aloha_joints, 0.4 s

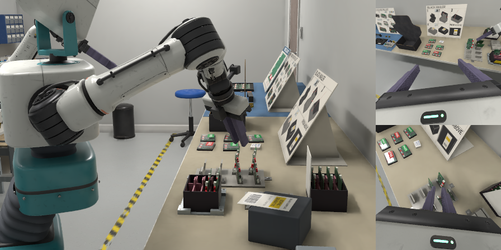R joints 119 18 -117 96 -86 45 55, 561 20 123, 44 33 -84, 45 -89 -11, 20. L joints 111 122 -41 140 -61 90 24, 264 387 317, 79 -5 -61, -6 -100 0, 128. Torso joints 312. Base. Camera 16 -1184 474, 30 93 -22, 95 -31 -2
[1.945, 2.124, -0.718, 2.444, -1.061, 1.577, 0.410, 1.00, 2.077, 0.319, -2.046, 1.676, -1.505, 0.781, 0.952, 0.15, 0.312, 0.000, 0.000, 0.000]

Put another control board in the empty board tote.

[1.945, 2.124, -0.719, 2.444, -1.062, 1.577, 0.410, 1.00, 1.793, 0.332, -1.777, 1.348, -1.166, 0.865, -0.032, 0.15, 0.312, 0.000, 0.000, 0.000]
